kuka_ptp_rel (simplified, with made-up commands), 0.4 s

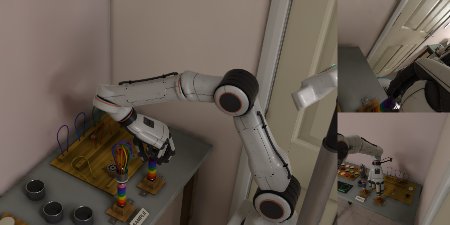R joints -6 22 96 -56 120 118, 498 -30 126, -2 -1 -100, -87 -50 2, 28, tips 21 41 177, 34 90 178, 9 92 178, -14 60 80, -32 59 73. Torso joints 510. Base. Camera -148 1135 1395, 36 -69 -63, -86 -50 6

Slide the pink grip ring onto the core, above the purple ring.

PTP_REL {A1 -0.08, A2 -0.05, A3 -0.11, A4 -0.11, A5 0.27, A6 -0.13}
GRIP(28.0)
SET_ring({ring_x 0.1, ring_y -2.4, ring_z 8.8})
SET_little({little_x 0.4, little_y -1.4, little_z 3.9})
